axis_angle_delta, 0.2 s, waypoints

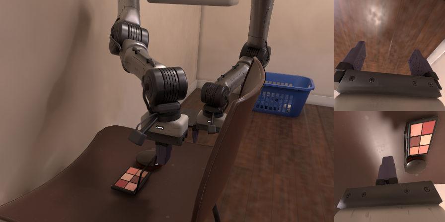R 528 100 553, 0 1 -100, -1 -100 -1, 0. L 189 143 431, 0 0 -100, 0 -100 0, 94. Camera 1054 296 904, -87 -32 -39, -35 93 3

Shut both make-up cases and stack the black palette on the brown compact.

right position: -0.1 -5.4 -2.0; rotation: -0.30 -0.18 0.94 0.4
left position: 0.1 0.1 0.0
